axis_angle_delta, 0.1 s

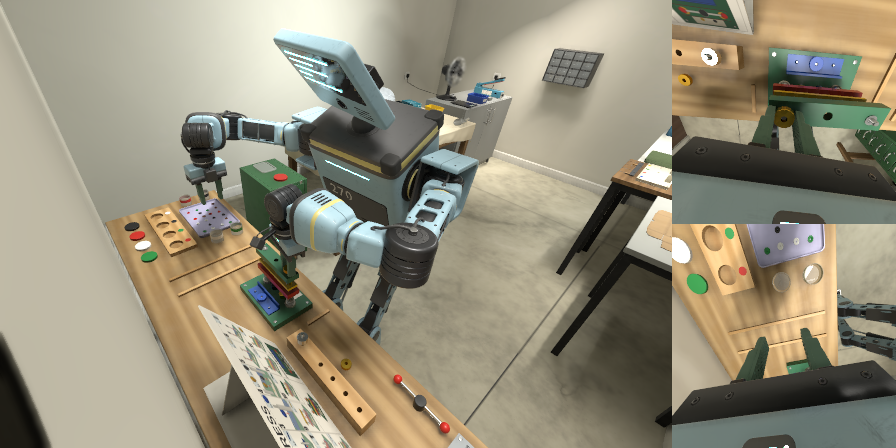R 414 -342 221, -1 -1 -100, -99 11 1, 46. L 414 38 168, -1 0 -100, -25 -97 0, 25. Base. Camera 804 539 761, -62 -54 -58, -68 73 5

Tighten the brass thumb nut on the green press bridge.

right position: 0.0 0.0 0.0
left position: -0.1 0.0 0.0; rotation: 0.00 0.07 -1.00 0.7; gripper: 4.0
base: 0.0 0.0 0.0
